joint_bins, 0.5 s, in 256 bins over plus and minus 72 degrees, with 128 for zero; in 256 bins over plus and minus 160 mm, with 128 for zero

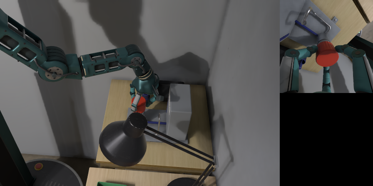R joints -34 29 63 -7 -64 -165, 483 264 917, -18 -7 -98, -92 -34 19, 51, tips 0 -34 152, 29 17 151, -29 16 151. Torso joints 832. Base. Camera 686 -498 1804, -18 67 -72, 96 28 3

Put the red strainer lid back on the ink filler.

128 127 125 128 134 129 63 128 128 128 128 128 128 128 128 128 128 128 128 128
